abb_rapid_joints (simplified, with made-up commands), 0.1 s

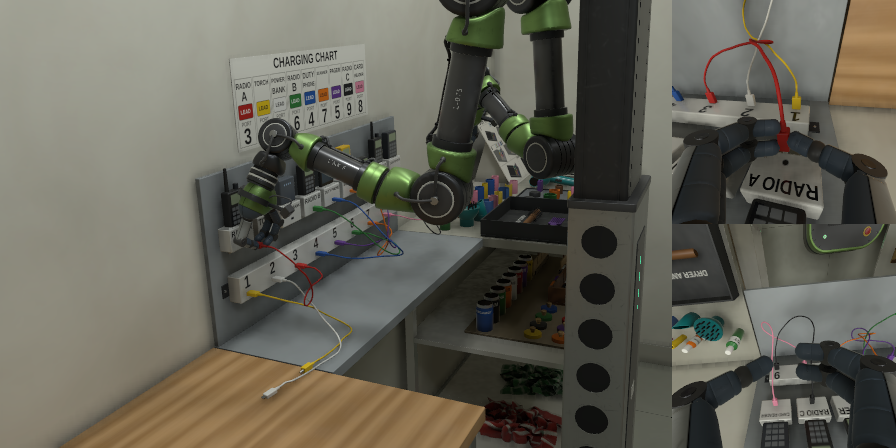R joints 35 -14 139 -25 -90 -128, 334 -435 281, 23 0 -97, 1 100 0, 21, tips 0 -19 130, 12 19 130, -12 18 130. L joints 6 4 109 -26 -92 -104, 535 288 211, 23 -20 -95, 14 97 -17, 6, tips 0 12 129, 12 -12 131, -12 -11 131. Torso joints 816. Base. Camera -310 1416 646, 48 -83 -27, -87 -49 -6
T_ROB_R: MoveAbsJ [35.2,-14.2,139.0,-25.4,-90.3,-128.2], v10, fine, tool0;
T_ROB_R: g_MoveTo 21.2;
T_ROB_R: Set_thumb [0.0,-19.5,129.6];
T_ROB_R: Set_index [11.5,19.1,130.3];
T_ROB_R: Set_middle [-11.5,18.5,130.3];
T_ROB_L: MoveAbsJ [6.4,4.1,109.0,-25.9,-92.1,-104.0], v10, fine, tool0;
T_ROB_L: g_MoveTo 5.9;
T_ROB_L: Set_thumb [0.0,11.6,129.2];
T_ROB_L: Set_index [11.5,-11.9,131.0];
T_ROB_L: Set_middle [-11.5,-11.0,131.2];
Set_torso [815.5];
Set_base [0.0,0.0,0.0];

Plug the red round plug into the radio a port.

T_ROB_R: g_MoveTo 21.1;
T_ROB_R: Set_thumb [0.0,-19.4,129.7];
T_ROB_R: Set_index [11.5,19.0,130.2];
T_ROB_R: Set_middle [-11.5,18.4,130.4];
T_ROB_L: MoveAbsJ [6.5,6.1,107.5,-25.6,-92.4,-105.9], v80, fine, tool0;
T_ROB_L: g_MoveTo 0.0;
T_ROB_L: Set_thumb [0.0,4.3,125.6];
T_ROB_L: Set_index [11.5,-4.4,126.4];
T_ROB_L: Set_middle [-11.5,-3.6,126.7];
